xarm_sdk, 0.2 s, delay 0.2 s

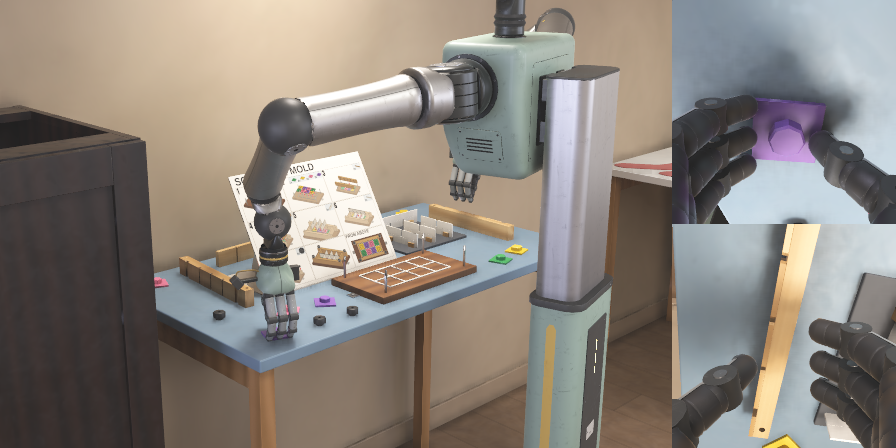R 396 -553 942, 0 0 -100, 0 100 0, 35, tips 0 -27 145, 23 25 146, 0 25 146, -23 25 146. L 389 377 860, 0 -1 -100, 82 -57 1, 34, tips 0 26 144, 23 -26 146, 0 -26 146, -23 -26 146. Base. Camera -743 1869 1638, 53 -80 -28, -84 -55 -1
right.set_servo_cartesian([396.0, -553.5, 942.2, 179.9, -0.1, -180.0])
right.set_gripper_position(234)
right.move_thumb(0.0, -27.5, 144.8)
right.move_index(23.0, 25.0, 146.1)
right.move_middle(0.0, 25.0, 146.1)
right.move_ring(-23.0, 25.0, 146.1)
left.set_servo_cartesian([389.1, 377.4, 859.7, 179.4, 0.4, 55.4])
left.set_gripper_position(229)
left.move_thumb(0.0, 25.9, 144.3)
left.move_index(23.0, -25.8, 146.4)
left.move_middle(0.0, -25.8, 146.4)
left.move_ring(-23.0, -25.8, 146.4)
base.move(0.0, 0.0, 0.0)

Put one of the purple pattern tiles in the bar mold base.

right.set_servo_cartesian([395.3, -554.0, 941.8, 179.9, -0.1, -180.0])
right.set_gripper_position(239)
right.move_thumb(0.0, -27.4, 144.9)
right.move_index(23.0, 25.9, 146.3)
right.move_middle(0.0, 25.9, 146.3)
right.move_ring(-23.0, 25.9, 146.3)
left.set_servo_cartesian([387.1, 377.5, 856.4, 179.5, 0.4, 55.4])
left.set_gripper_position(202)
left.move_thumb(0.0, 22.1, 144.3)
left.move_index(23.0, -25.6, 146.4)
left.move_middle(0.0, -25.6, 146.4)
left.move_ring(-23.0, -21.7, 146.3)
base.move(-0.1, 0.0, 0.0)
